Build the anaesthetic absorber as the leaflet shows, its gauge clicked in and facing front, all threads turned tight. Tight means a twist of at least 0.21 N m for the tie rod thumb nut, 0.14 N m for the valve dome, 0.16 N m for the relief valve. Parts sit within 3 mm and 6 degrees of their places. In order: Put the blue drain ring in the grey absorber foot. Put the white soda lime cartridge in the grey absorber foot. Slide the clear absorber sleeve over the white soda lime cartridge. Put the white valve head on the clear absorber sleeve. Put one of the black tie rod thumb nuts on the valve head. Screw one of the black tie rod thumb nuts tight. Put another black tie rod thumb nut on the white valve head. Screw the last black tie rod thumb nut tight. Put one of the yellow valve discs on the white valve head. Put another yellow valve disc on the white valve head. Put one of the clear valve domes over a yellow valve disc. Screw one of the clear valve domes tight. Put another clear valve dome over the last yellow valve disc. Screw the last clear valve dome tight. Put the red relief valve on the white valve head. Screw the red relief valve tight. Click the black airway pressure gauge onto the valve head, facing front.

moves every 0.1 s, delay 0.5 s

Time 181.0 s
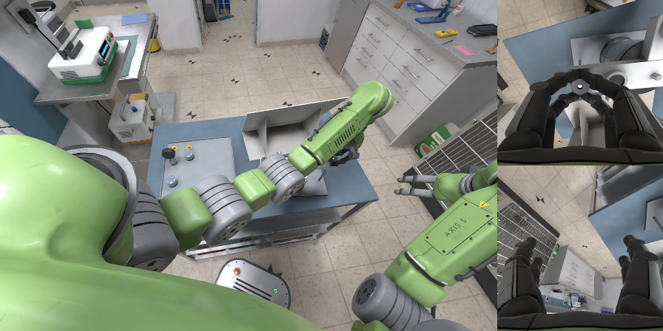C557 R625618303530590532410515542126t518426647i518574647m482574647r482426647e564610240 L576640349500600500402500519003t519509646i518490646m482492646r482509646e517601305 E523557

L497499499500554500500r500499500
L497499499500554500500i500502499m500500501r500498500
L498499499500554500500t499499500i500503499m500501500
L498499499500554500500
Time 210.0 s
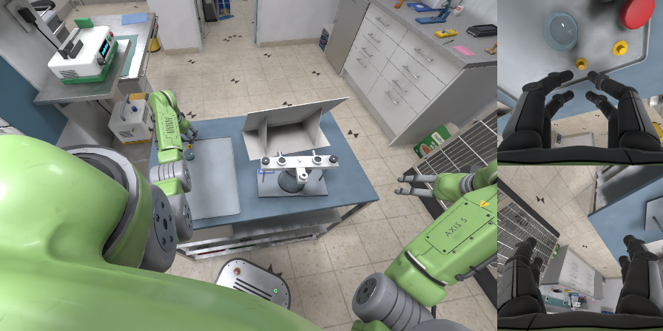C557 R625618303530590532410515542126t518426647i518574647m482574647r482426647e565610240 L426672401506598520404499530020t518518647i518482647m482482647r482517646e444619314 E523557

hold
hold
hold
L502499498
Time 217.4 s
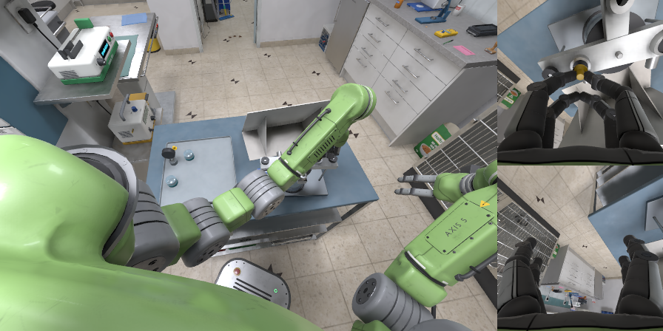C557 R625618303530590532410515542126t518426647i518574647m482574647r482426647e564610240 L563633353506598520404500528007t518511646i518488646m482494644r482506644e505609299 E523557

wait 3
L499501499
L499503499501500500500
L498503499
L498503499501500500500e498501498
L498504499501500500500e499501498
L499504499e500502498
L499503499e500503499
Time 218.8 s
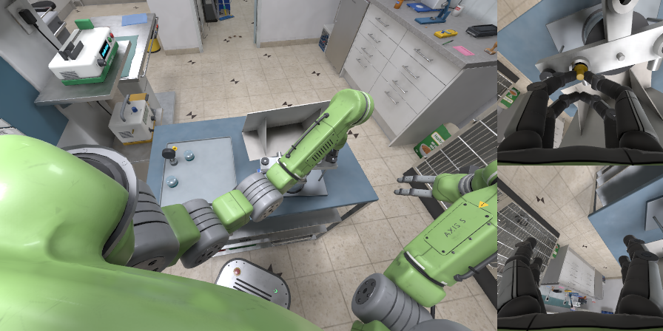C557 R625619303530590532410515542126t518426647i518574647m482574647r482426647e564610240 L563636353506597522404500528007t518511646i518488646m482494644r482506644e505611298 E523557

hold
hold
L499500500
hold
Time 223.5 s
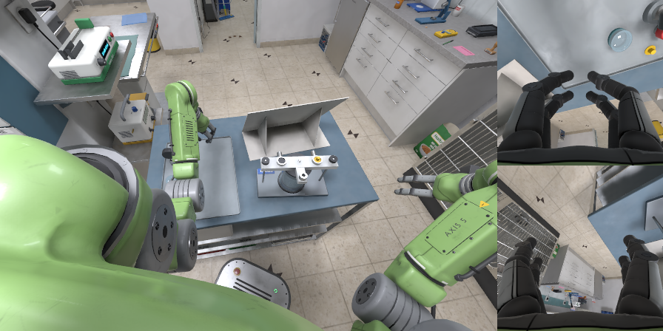C557 R625618303530590532410515542126t518426647i518574647m482574647r482426647e565610240 L449654387507598521404501529020t518518646i518482646m482482646r482518646e453623304 E523557

L465516510
L475513507
L485510504
L494506501500500501500
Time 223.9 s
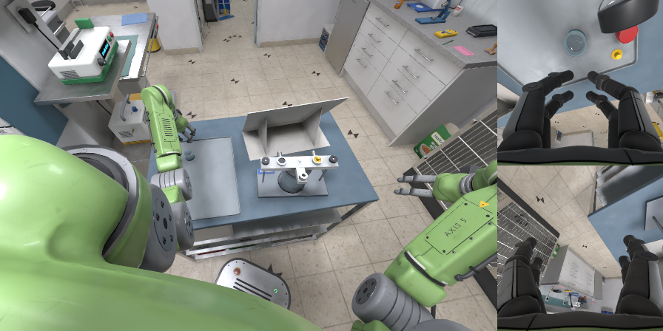C557 R625618303530590532410515542126t518426647i518574647m482574647r482426647e565610240 L425663395507598521404501529020t518518646i518482646m482482646r482518646e443621310 E523557

hold
hold
hold
hold
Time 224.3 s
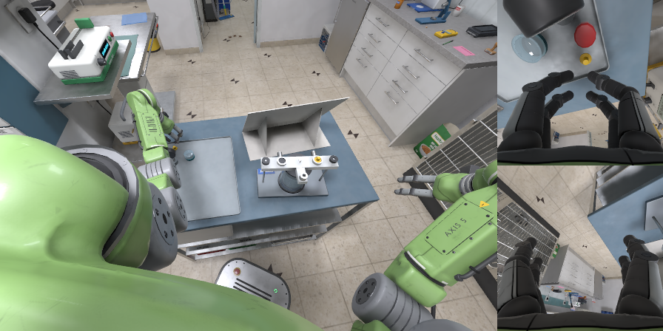C557 R625618303530590532410515542126t518426647i518574647m482574647r482426647e565610239 L409670399507598521404501529020t518518646i518482646m482482646r482518646e436617316 E523557

hold
hold
L503499498
hold
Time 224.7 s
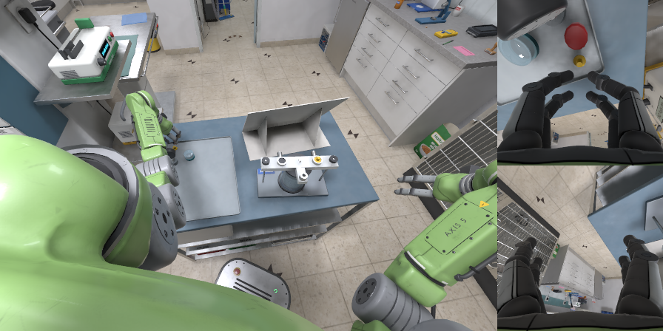C557 R625618303530590532410515542126t518426647i518574647m482574647r482426647e565610239 L407672400507598521404500529020t518518646i518482646m482482646r482518646e435616316 E523557

hold
L500498499
hold
hold
hold
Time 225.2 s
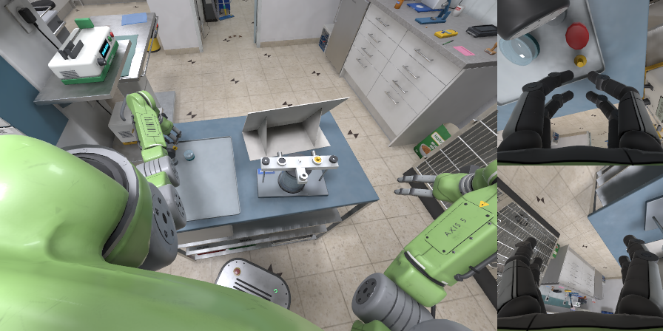C557 R625618303530590532410515542126t518426647i518574647m482574647r482426647e565610239 L408672400506598521404500529020t518518646i518482646m482482646r482518646e435617316 E523557

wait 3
L500506499
L500514499
L500516499
L501514499
L501511499
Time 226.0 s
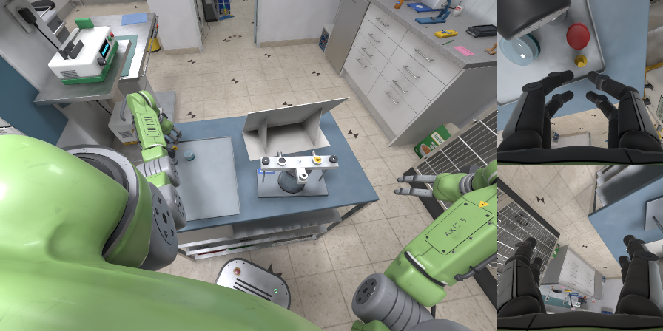C557 R625618303530590532410515542126t518426647i518574647m482574647r482426647e565610239 L408672400506598521404500529020t518518646i518482646m482482646r482518646e435617316 E523557

L501509498
L500505499
L500503499
L500501498
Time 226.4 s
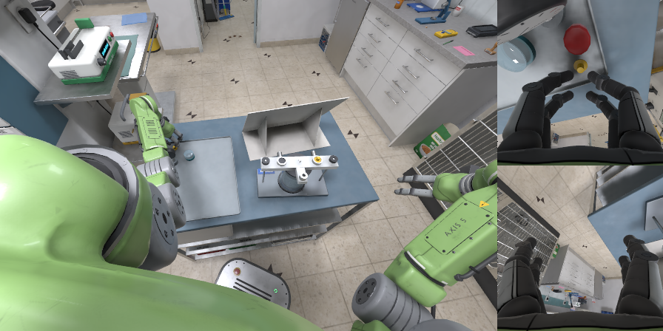C557 R625618303530590532410515542126t518426647i518574647m482574647r482426647e565610239 L408677400507598521404500529020t518518646i518482646m482482646r482518646e435617316 E523557

hold
hold
Lt500498500i500502500m500502500r500498500
L501499499t500496500i500504500m500505500r500495500
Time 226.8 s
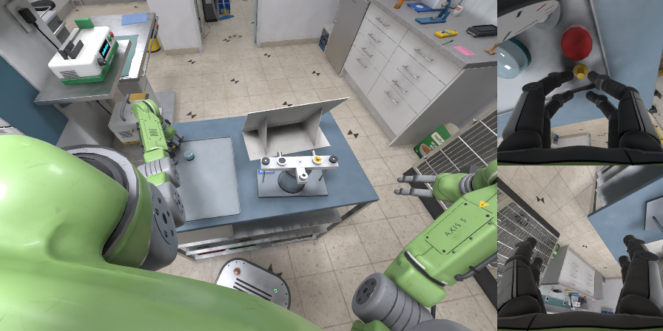C557 R625618303530590532410515542126t518426647i518574647m482574647r482426647e565610240 L408681400507598521404500529020t518518646i518482646m482482646r482518646e435618316 E523557

hold
Lt500496500i500504500m500505500r500495500
Lt500496500i500504500m500504500
Lt500498500i500504499m500504499r500496499
Lt500495498i500509497m500509497r500491497
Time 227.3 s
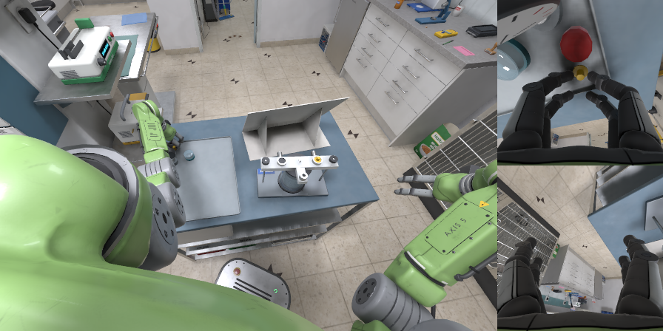C557 R625618303530590532410515542126t518426647i518574647m482574647r482426647e565610240 L408682400506598521404500529018t518517646i518483646m482483646r482517646e435618316 E523557

Lt500492496i500513494m500512494r500488494
Li500512495
Lt500491497i500512495m500508497r500492497
hold
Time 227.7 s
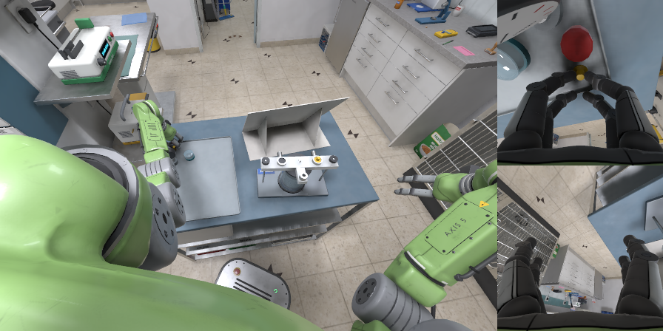C557 R625618303530590532410515542126t518426647i518574647m482574647r482426647e565610239 L408682400506598521404500529010t518513646i518487647m482488646r482512646e435618316 E523557

hold
R501498498 L500496499
R501491498e501491501 L500490499e500491500
R500482499e501483501 L500482499e500483500
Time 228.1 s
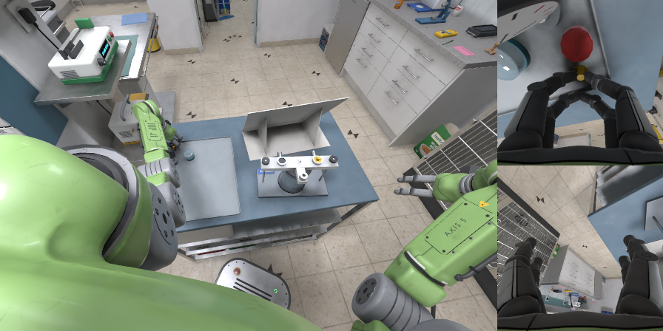C557 R625618303530590532410515542126t518426647i518574647m482574647r482426647e565610239 L408682400506598521404500529007t518512646i518489646m482494644r482506644e435618316 E523557

R500476499e501477501 L501475498e500478500
R500474498e501475501 L501473498e500478500
R501475498e501476501 L501474499e500477501
R501480498e501480501 L501479499e500478501
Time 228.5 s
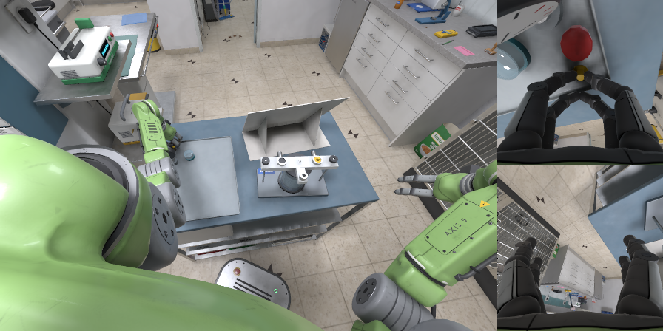C557 R625618303530590532410515542126t518426647i518574647m482574647r482426647e565610239 L408681400506598521404500529007t518512646i518489646m482494645r482506645e435618316 E523557

R501487499e499485500 L500486499e500480501
Le500488500
hold
L501499498
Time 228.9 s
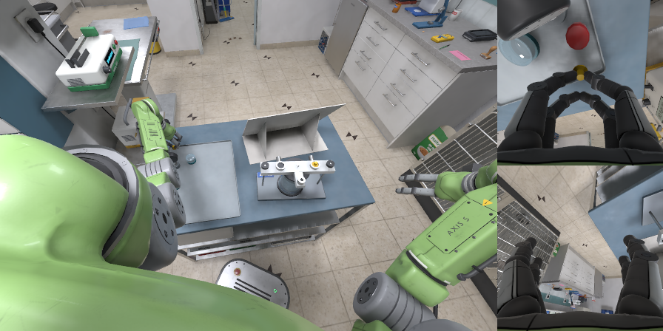C557 R625616303530590532410515542126t518426647i518574647m482574647r482426647e565610240 L408680400506598521404500529007t518512646i518489646m482494645r482506645e435619316 E523557

hold
hold
L508492496
L517485492
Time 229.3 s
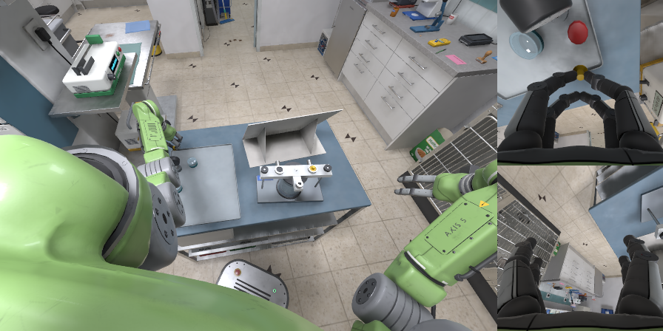C557 R625619303530590532410515542126t518426647i518574647m482574647r482426647e565610240 L408682400506598521404500529007t518512646i518489646m482494645r482506645e435618316 E523557

L529480487
L539479483
L548478480
L552478478
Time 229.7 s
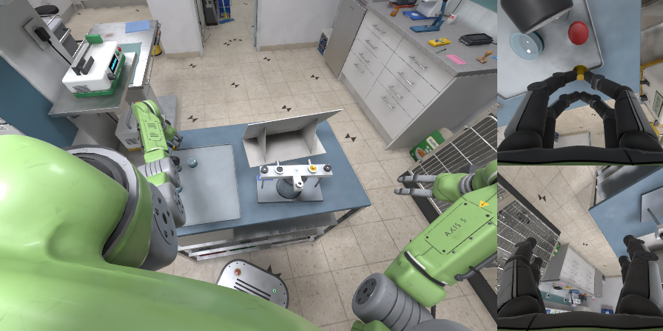C557 R625618303530590532410515542126t518426647i518574647m482574647r482426647e565610239 L408682400506598521404500529007t518512646i518489646m482494645r482506645e435618316 E523557

L554479478
L555480478
L555480477
L555481477
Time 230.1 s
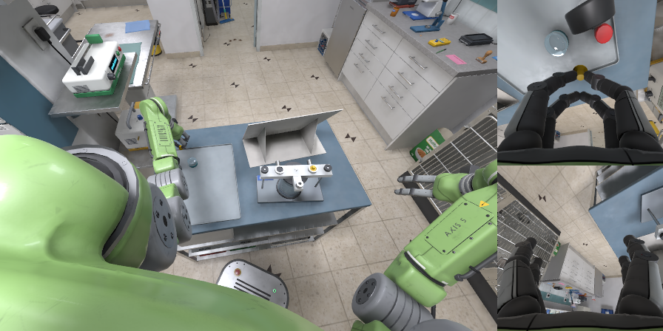C557 R625618303530590532410515542126t518426647i518574647m482574647r482426647e565610239 L421674394506598521404500529007t518512646i518489646m482494645r482506645e441623310 E523557

L555481477
L555481478
L555482478
L555482477
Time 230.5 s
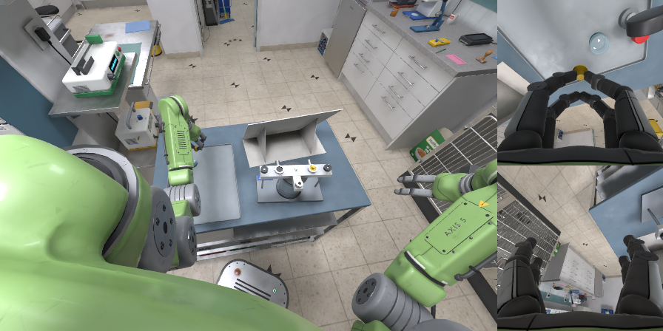C557 R625618303530590532410515542126t518426647i518574647m482574647r482426647e565610240 L444665386506598521404499529007t518512646i518489646m482494645r482506645e451628301 E523557

L555483477
L555484477
L555484477
L556485477
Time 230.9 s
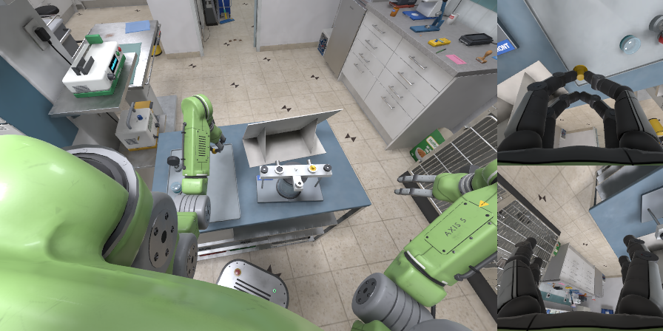C557 R625618304530590532410515542126t518426647i518574647m482574647r482426647e565610240 L466657377506598521404499529007t518512646i518489646m482494645r482506645e459629294 E523557

L556486477
L555488477
L553491478
L549494480
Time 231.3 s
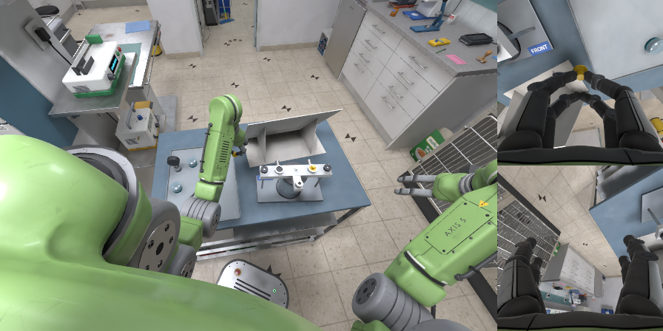C557 R625618304530590532410515542126t518426647i518574647m482574647r482426647e565610240 L489651367506598521404500529007t518512646i518489646m482494645r482506645e466628290 E523557

L541501482
L532505486
L520510491
L510511495
